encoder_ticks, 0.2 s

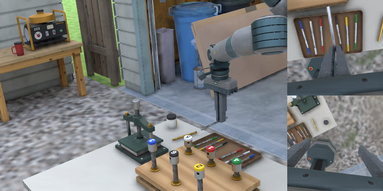R joints 136 8 -130 41 -39 107 -156, 682 -169 1355, 0 0 -100, 0 -100 0, 128. L joints 110 36 -119 121 96 -67 115, 510 163 922, 0 -1 -100, 58 -81 1, 7. Torso joints 681. Camera 770 1541 1580, 2 -93 -36, -100 2 -10
3597,2145,571,2514,1603,3271,271,128,3302,2455,696,3425,3138,1284,3362,7,681

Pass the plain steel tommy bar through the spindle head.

3597,2145,571,2514,1603,3271,271,128,3337,2443,728,3341,3221,1238,3299,0,682
